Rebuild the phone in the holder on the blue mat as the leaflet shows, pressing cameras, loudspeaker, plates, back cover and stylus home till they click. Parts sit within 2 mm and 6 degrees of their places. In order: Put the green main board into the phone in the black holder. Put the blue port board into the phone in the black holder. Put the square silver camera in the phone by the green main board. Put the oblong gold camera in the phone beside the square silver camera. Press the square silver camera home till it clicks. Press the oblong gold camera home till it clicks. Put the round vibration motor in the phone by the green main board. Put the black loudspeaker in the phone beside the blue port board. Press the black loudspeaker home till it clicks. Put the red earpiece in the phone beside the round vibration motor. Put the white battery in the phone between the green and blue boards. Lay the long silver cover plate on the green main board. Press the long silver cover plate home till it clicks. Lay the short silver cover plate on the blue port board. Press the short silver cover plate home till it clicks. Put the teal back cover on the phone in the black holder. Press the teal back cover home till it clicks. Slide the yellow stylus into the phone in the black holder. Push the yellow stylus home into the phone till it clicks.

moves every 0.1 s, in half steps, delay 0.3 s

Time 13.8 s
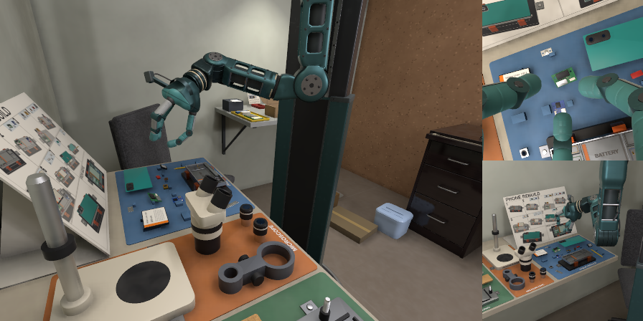C522 R449547402454585474527541587034t500470651i520511651m480511651e545514424

R496530494498502495500t500517492i478487487m522487487
R497530497498502495500t500500501i502501501m498501501
R495530496498504495500t500495503
R495530496499504493500
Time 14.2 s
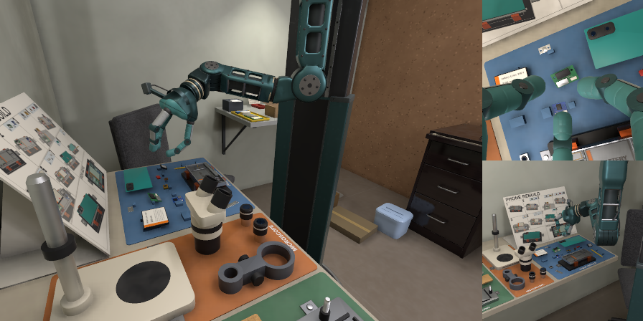C522 R448554401457586474531542586031t500474652i520511652m480511652e544514424

R495528496499504493500
R495528496498504495500
R496530494498502495500
R495530496498502495500
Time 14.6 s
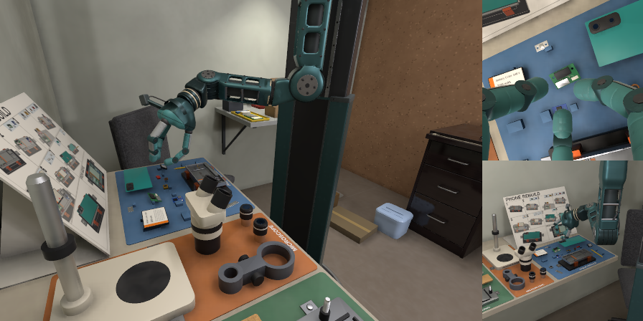C522 R447561400460588473535541584030t500475652i519511652m481511652e542514424

R495530496498504495500
R495530496498504495500
R496530494498502495500
R495530496498504495500
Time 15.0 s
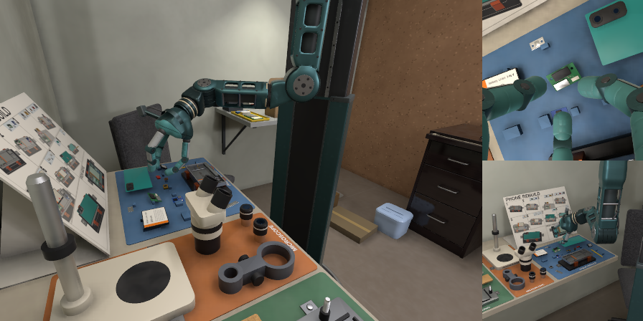C522 R446567399463589473538541583034t500475653i521512653m479512653e539514425

R495528496498504495500
R497526497498502495500
R497522497498502495500
R499514497
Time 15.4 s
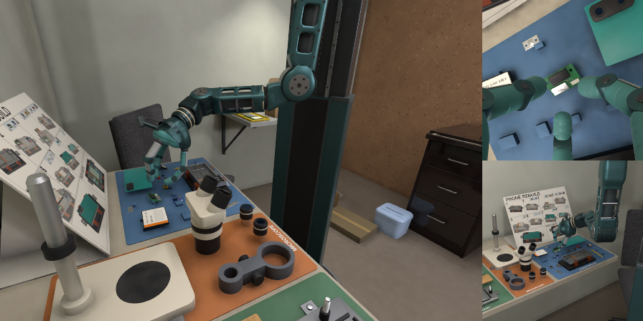C522 R445573398466590472542541581034t500475653i521512653m479512653e536514425

hold
hold
hold
R496510494513504499500
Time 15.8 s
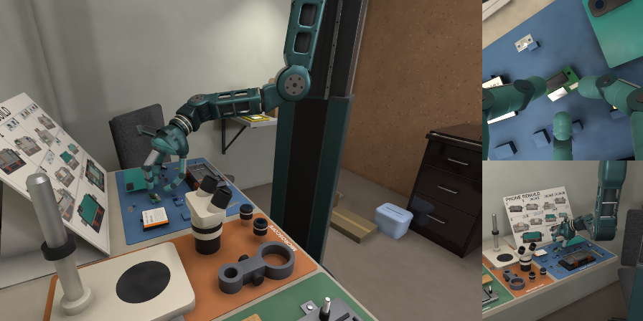C522 R444578397469591472545540580034t500475653i521512653m479512653e534514425

R490520487523506497500
R490518487519504497500
R492516492
R497512497
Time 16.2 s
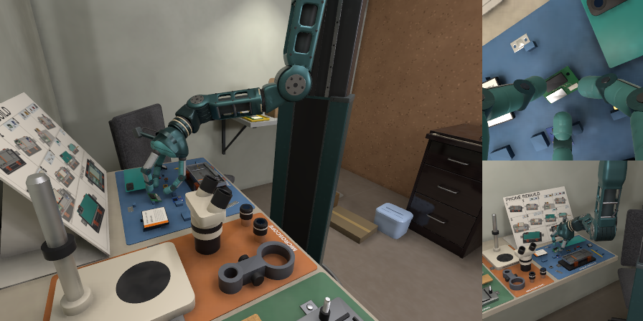C522 R444580396469592478546535581034t500475653i521512653m479512653e534514425

R498508499
hold
hold
Rt500503500i497498500m501499501
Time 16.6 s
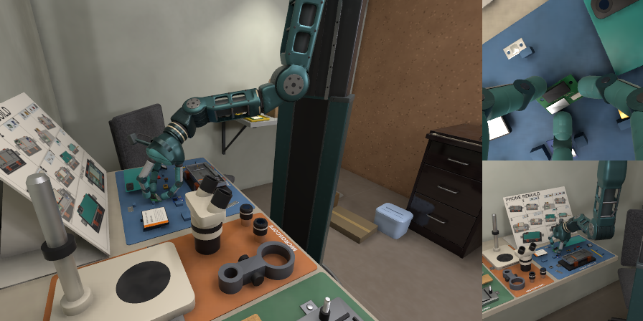C522 R443583395470594484548530583033t500475653i521512653m479512652e531514424

Rt500505500i495497500m503498501
Rt500505500
Rt500505500i495497500m504498500
Rt500505500i499500500m504498500
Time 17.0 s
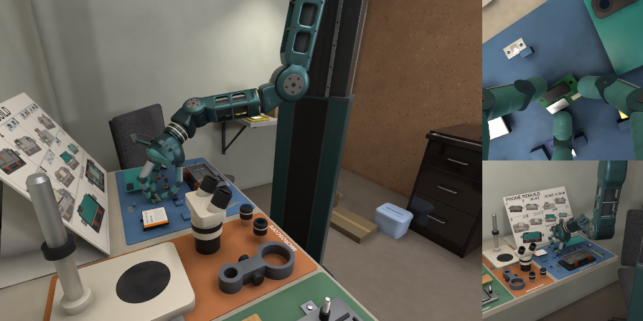C522 R443583395470594484548530583029t500477653i519511653m480511652e531514424

Rt500500499m505497500
Rt500502499i496498498m502499499
Rt500506498i492495497m506496497
Rt500510496i488493494m510494494
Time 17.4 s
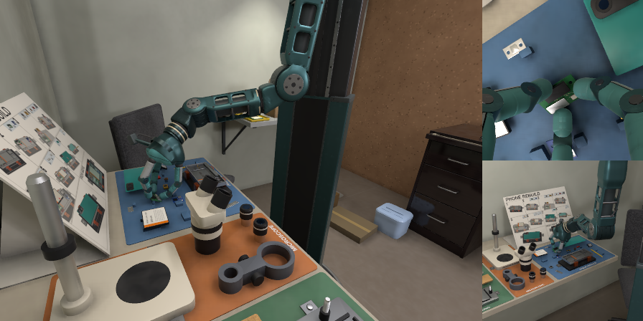C522 R443583395470594484548530583024t500480653i518510653m482510653e531514424

hold
hold
hold
hold
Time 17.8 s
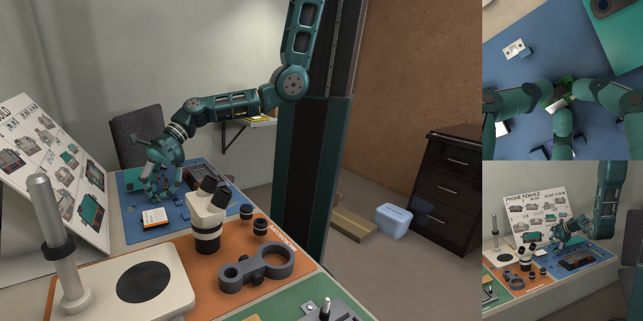C522 R443583395470594484548530583022t500482652i516509653m483510653e531514424

R501498498
R501494498
R498490499
R500488500
R500486500
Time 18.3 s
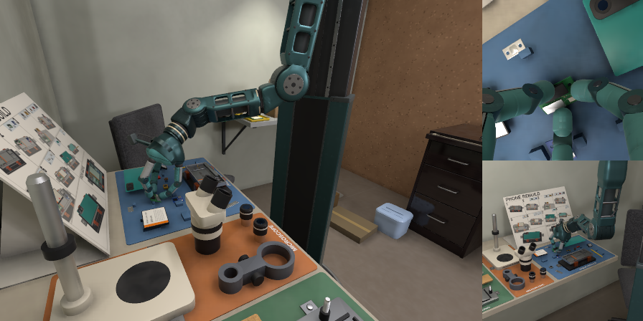C522 R443583395470594484548530583020t500482652i515509652m483510652e531514424

R502486501
R500490500
hold
hold
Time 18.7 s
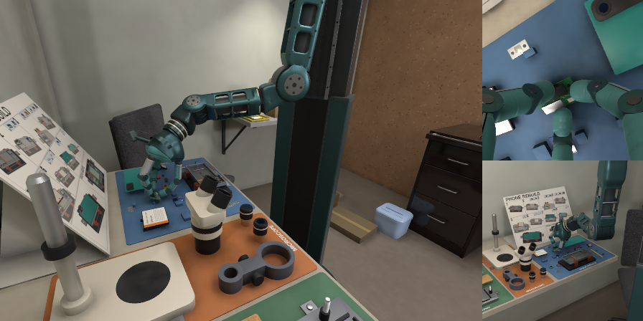C522 R442580395470594484548530583020t500482652i515508652m483510652e532514424

R513490506502500496500
R528480510505500493500
R550472516507500488500
R564468519509500484500
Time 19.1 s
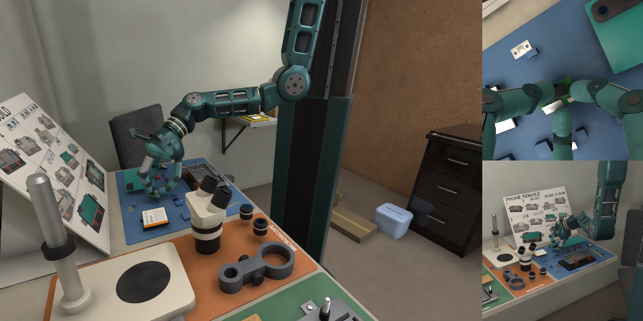C522 R443578395471594484548529583020t500482652i515508652m483510652e533514424

R573476523511500481500
R575486522509500480500
R577494523509500480500
R575498524511500481500
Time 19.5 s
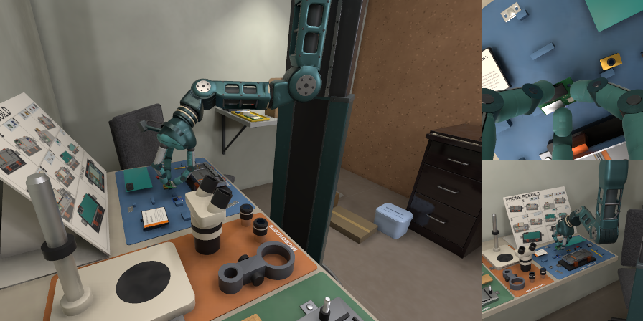C522 R454573399479597489550520584020t500482652i515508652m483510652e540514425

R567502521510500483500
R558506517507500484500
R541508511506500487500
R525510509
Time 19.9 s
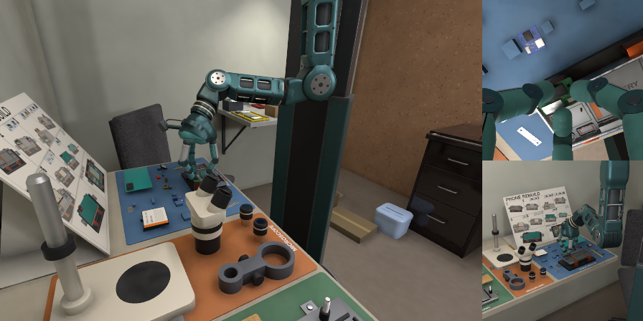C522 R472572404494600497552506585020t500482652i515508652m483510652e551513426

R511506505502498496500
hold
R498500499500500500500
hold
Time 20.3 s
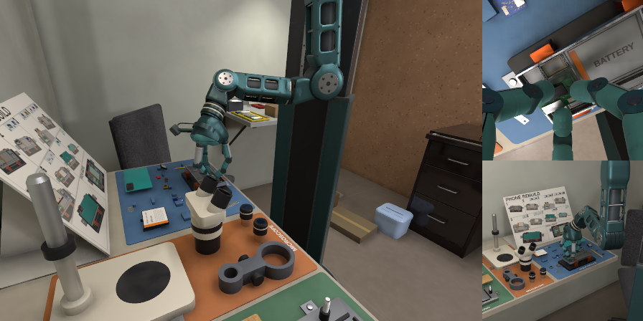C522 R479574407500600500552500585020t500482652i515508652m483510652e554513426

hold
R502506501
R502512501502500501500
R502512501
R500508500
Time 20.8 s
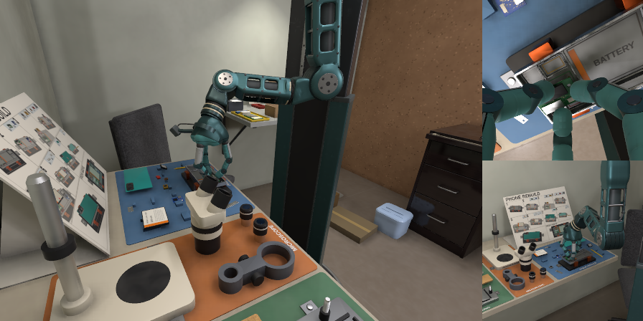C522 R479574406500600500552500585020t500482652i515508652m483510652e554513426

R500506500
hold
hold
R498500499
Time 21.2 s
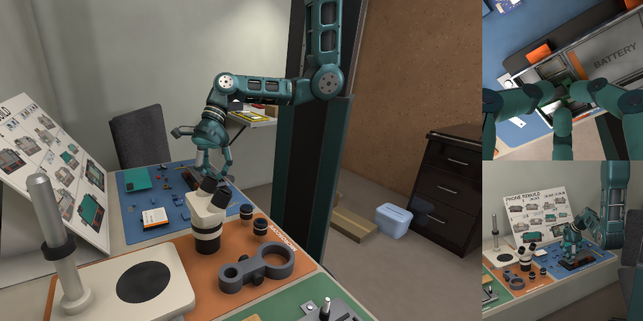C522 R479575407499600500552500585020t500483652i514508652m483510652e554513426

hold
hold
hold
hold
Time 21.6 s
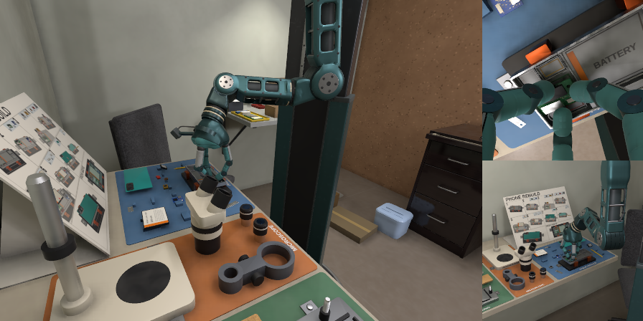C522 R479575407500600500552500585019t500483652i514508652m483510652e554513426

Ri492495496m509495496
Rt500504499i495497498m506496497
Rt500499500i501500500m502499499
Rt500496501i504502501m499501500
Ri505503501m498501501
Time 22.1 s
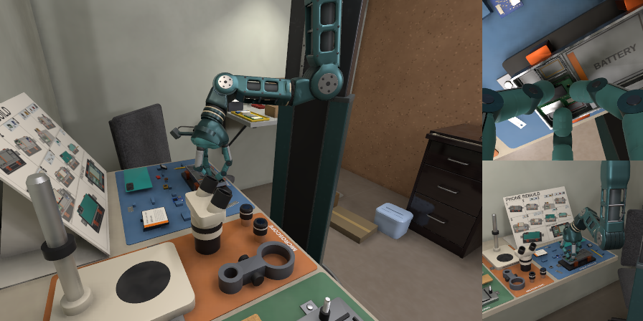C522 R479575407500600500552500585019t500483652i514508652m483510652e554513426

Rm497502501
hold
hold
hold
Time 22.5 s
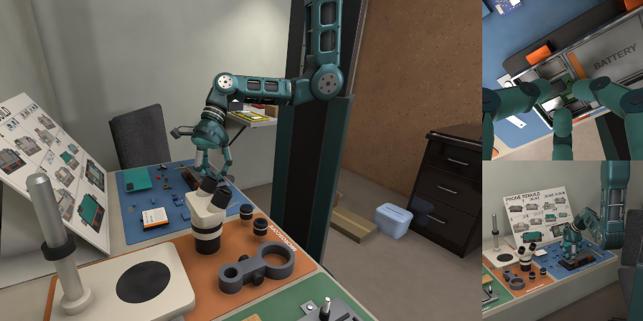C522 R479575407500600500552500585025t500479653i517510652m482510652e554513426

R502498501
R503494499
R503486499
R500480500
R500486500
hold
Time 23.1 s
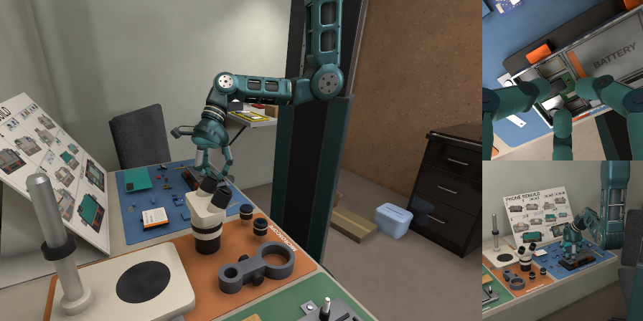C522 R479575407500600500552500585027t500479653i519511653m481511653e554513426

hold
R500498500
R500492500
R500486500
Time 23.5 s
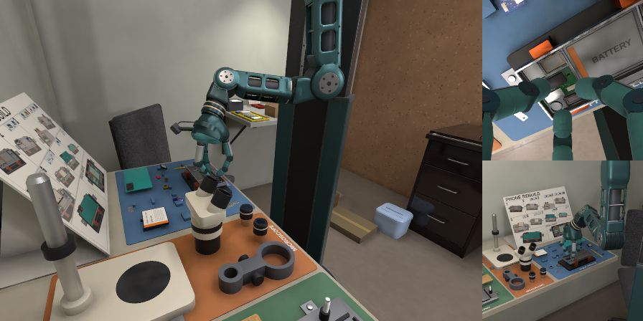C522 R479572407500600500552500585027t500479653i519511653m481511653e554513426

R500490500498500499500
hold
hold
hold
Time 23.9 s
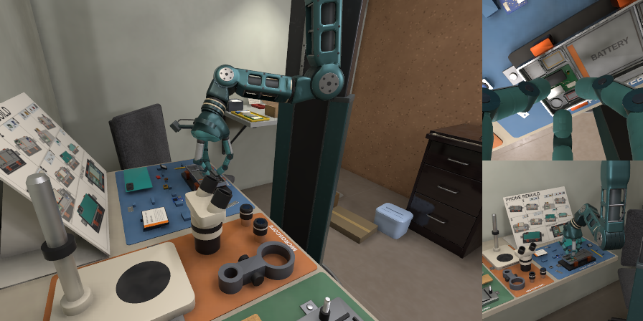C522 R479570406500600500552500585027t500479653i519511653m481511653e554513426

Rt500497501i502501501m498501501
Rt500482504i515509504m485509504
Rt500460505i535520505m465520505
Rt500449501i547527500m453527500
Rt500455495i541523495m459523495
Rt500472494
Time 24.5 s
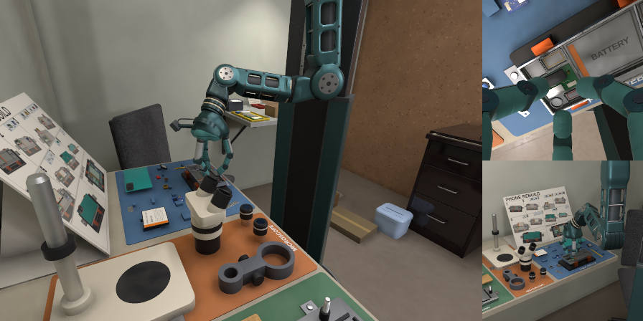C522 R479570406500600500552500585035t500474654i522513654m478513654e554513426

Ri511506496m489506496
hold
Rt500499500
Rt500501500
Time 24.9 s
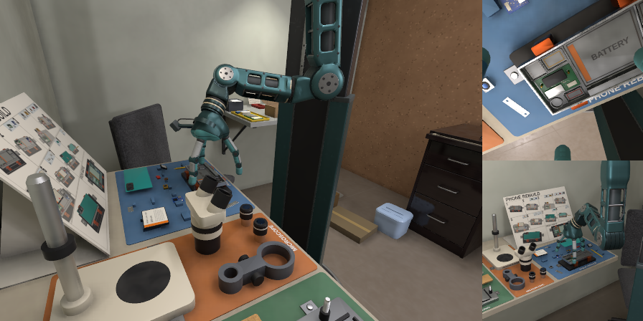C522 R479570406500600500552500585144t500419653i569540654m431540654e554513426

R496500498500502500500t500512500i495497500m505497500
R492500494500506500500t500513500i490494500m510494500
R486500492500508500500t500511500i490494500m510494500
R484500491500508500500t500507500i491495500m510494500
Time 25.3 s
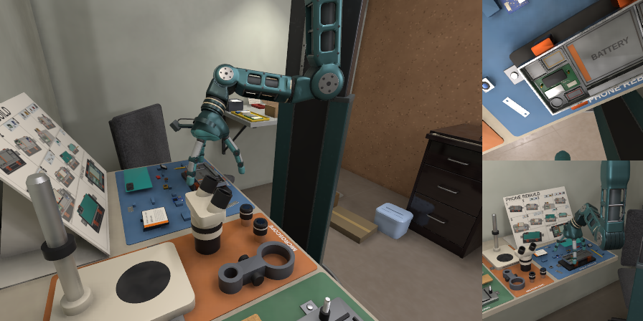C522 R479570406500600500552500585148t500415652i573542652m427542652e554513426

R484500491500508500500t500506500i490494500m510494500
R486500492500510500500t500505500i490494500m510494500
R486500492500510500500t500505500i490494500m510494500
R486500492500508500500t500506500i490494500m510494500
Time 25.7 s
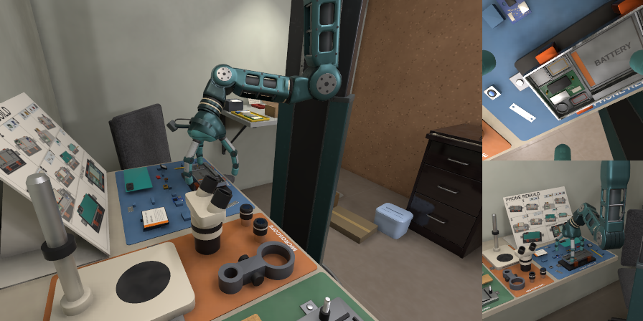C522 R476570405500600500557500582124t500430653i561535653m440535653e552513426

R486498492500508500500t500507500i490494500m510494500
R487498490500510500500t500508500i490494500m510494500
R486500492500510500500t500509499i490494497m510494496
R486500492500508500500t500509499i490494492m510494492
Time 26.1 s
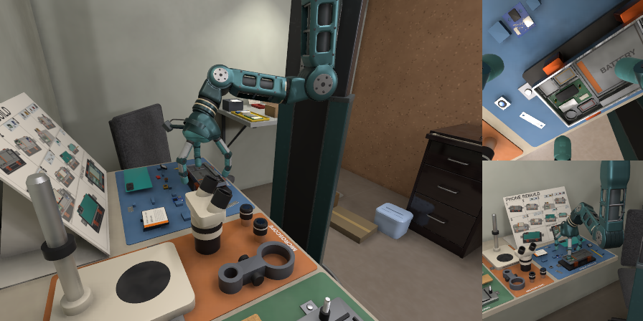C522 R474570403500600500562500579103t500436653i550529653m450529653e550513426

R486500492500508500500t500509500i490494488m510494488
R484500491499508502500t500510499i489494486m511494487
R484500491499510502500t500512494i490494491m510494491
R487500490500510500500t500512489i492495495m508496495
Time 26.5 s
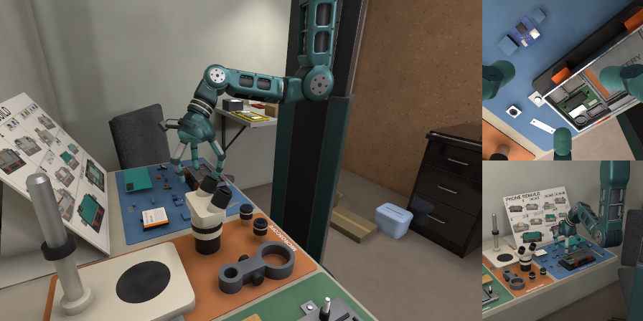C522 R471570401501600500567500574076t500446652i537521650m463521649e547514426

R487500490500508500500t500511487i498499499m502499499
R486500492500508500500t500512490i497499500m502499500
R486500492500508500500t500509494
R486500492500508500500t500505500i496498498m504498498
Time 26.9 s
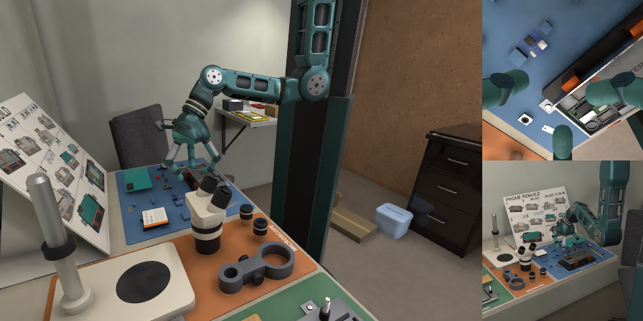C522 R468570399500600499572500570048t500461647i525514637m475514637e545514426

R486502492500510500500t500505499i486492491m514492491
R486502492500510500500t500497499i501500500m501500500
R486504492500508500500t500501499i503502502m497502502
R486508492502508501500
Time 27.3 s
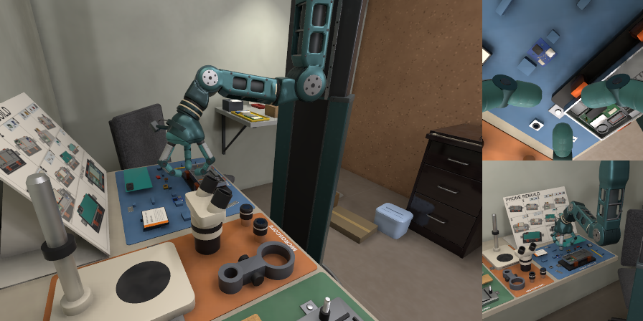C522 R465570398500600499576500565037t500472637i522513637m477513636e542514426

R486510492500508500500
R488512493500508500500
R490516493500508500500
R492520494500508500500
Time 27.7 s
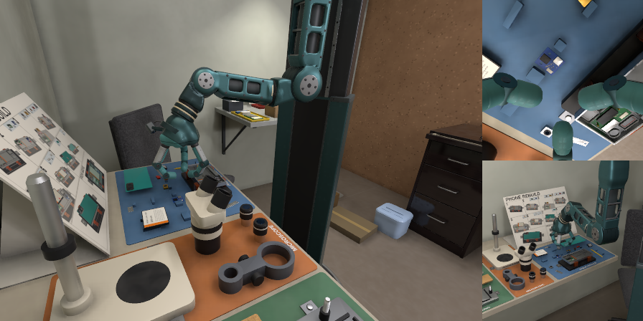C522 R462571396500600500580500560034t500473637i521512636m479512636e539514425

R493524495499506502500
R495526496499504502500
R498526499500504500500
R498524499
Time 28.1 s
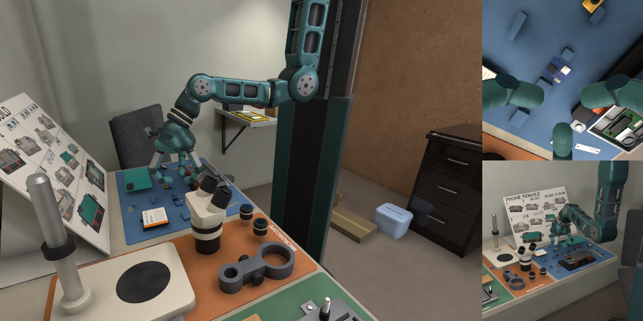C522 R459575394501600500584500555035t500474637i522513636m478513636e537514424

R500524500
R500524500
R500526500500502500500
R500524500
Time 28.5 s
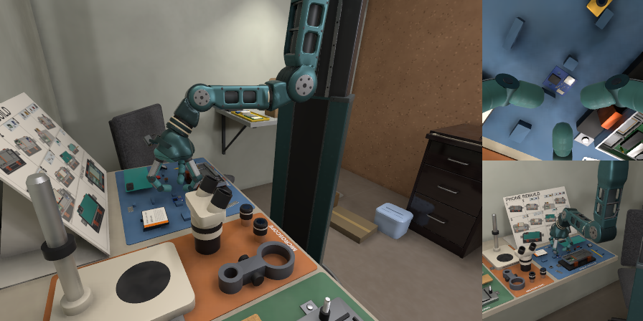C522 R459580394500600500585500553035t500474637i522513636m478513636e536514424

R500518500
hold
hold
hold
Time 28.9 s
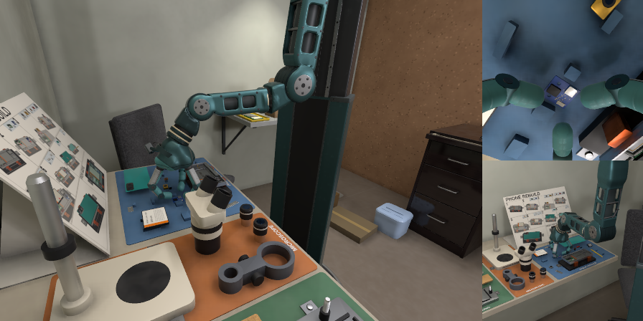C522 R459586394501600500585500552035t500474637i522513636m478513636e535514423

R500506500500502500500
R500510500502504501500
R499510502501504503500
R500508500
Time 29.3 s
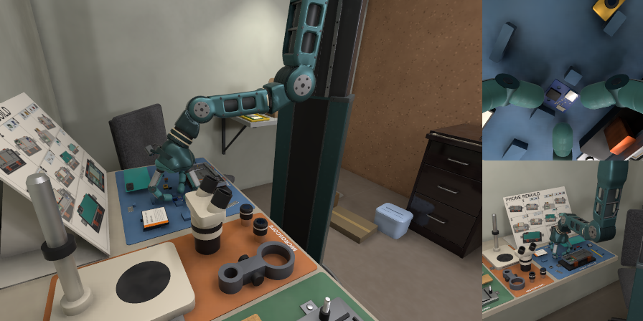C522 R459587394500600500586500552035t500474637i522513636m478513636e535514423

R500506500
R500504500
hold
hold
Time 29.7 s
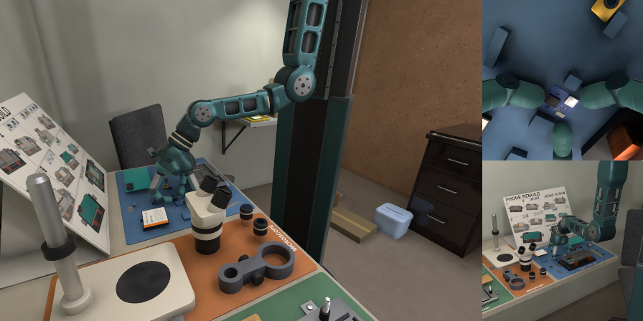C522 R458589394499600500587501550035t500474636i522513636m478513636e535514423

Rt500506500i496498500m504498500
hold
hold
Rt500503500i496498500m504498500
Rt500503500i499499500
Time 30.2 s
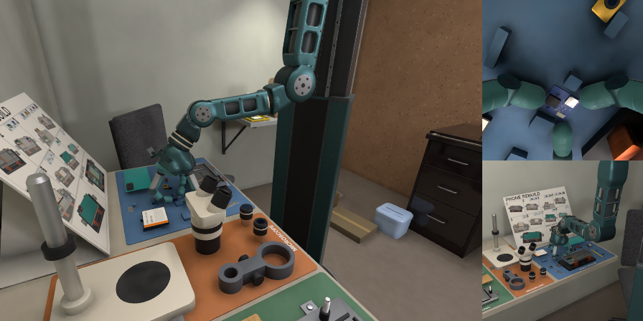C522 R458589394499600500587501550029t500478636i520512636m480512636e534514423

Rt500498500m500500501
Rt500500498i497498498m503498498
hold
Rt500501499
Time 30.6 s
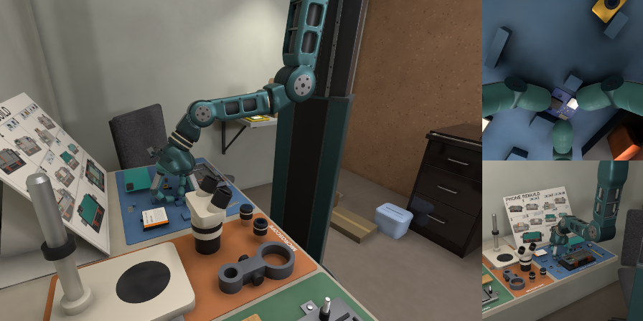C522 R458589394499600500587501550026t500480637i519511637m481511636e534514423

hold
hold
hold
hold
R500500500
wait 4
R505464519
R511430544503500499500
R518434569505498498500
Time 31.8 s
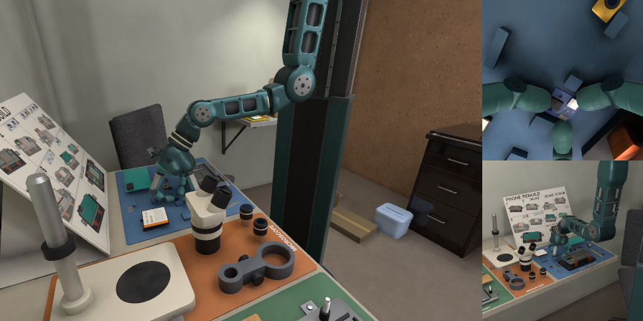C522 R458589394499600500587501550027t500480635i519511636m481511636e534514423

R523458587505498498500
R526480599505498498500
R525496601506498496500
R524508600506498496500
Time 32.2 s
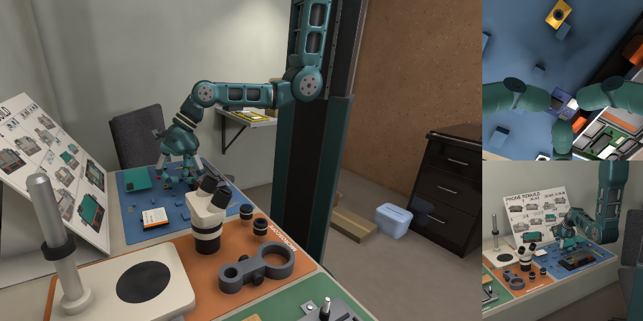C522 R461577405500600502586499551027t500480635i519511636m481511636e540514425

R521512590505500498500
R514510557505500498500
R506504520
hold
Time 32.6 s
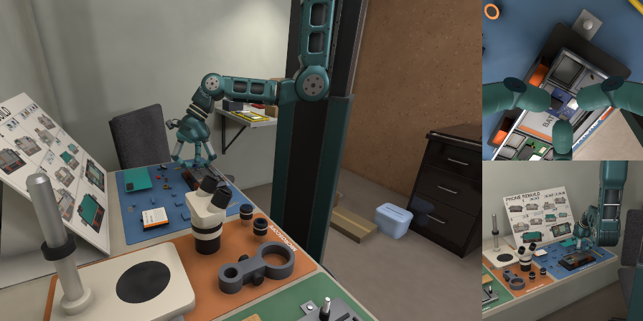C522 R466577426501600505586496551027t500480635i519511636m481511636e546514424

hold
R501504498500498500500
R501508498500496500500i498499499m502499499
R500508500t500499500
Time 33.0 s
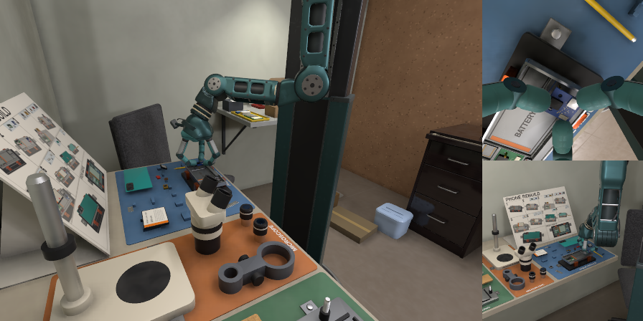C522 R468578431502600507586495551027t500480635i519511636m481511636e546514423

R500506500t500499501m501499500
hold
Ri499499500
Rm501500499
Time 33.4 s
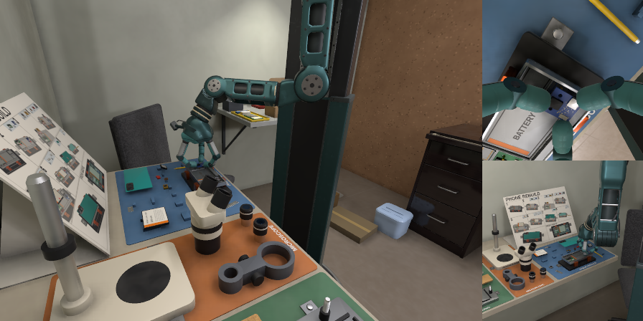C522 R468579431502600507585495553027t500480635i519511636m481511636e546514423

hold
hold
hold
Rt500499500
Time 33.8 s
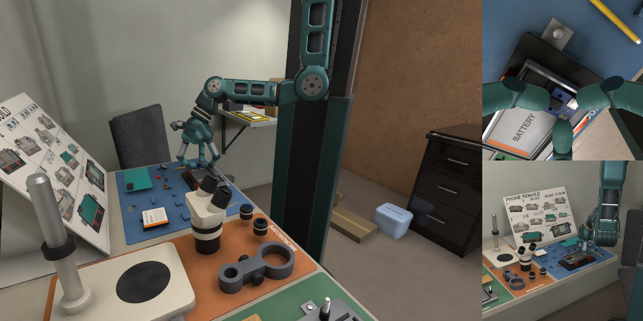C522 R468579431502600507585495553027t500479636i519511636m481511636e546514423

Rt500498500i501500500m499500500
Rt500497500i502501500m498501500
Rt500496500i503502500m497502500
hold
hold
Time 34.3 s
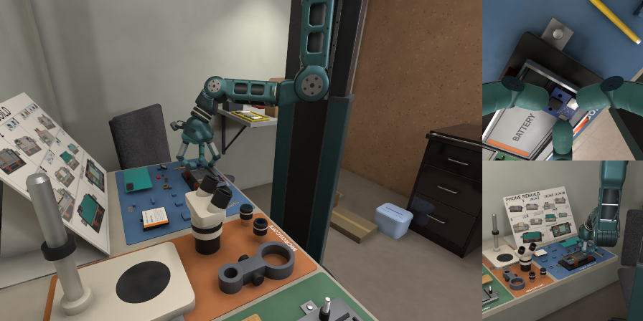C522 R468579431502600507585495553029t500478636i519511636m480511636e546514423

hold
hold
R500498500
R500494500
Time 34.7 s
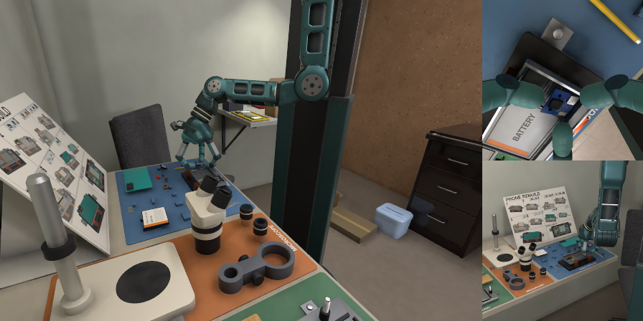C522 R468579431502600507585495553035t500474636i522513637m478513636e546514423

R500488500
R500482500
R500480500
R500486500
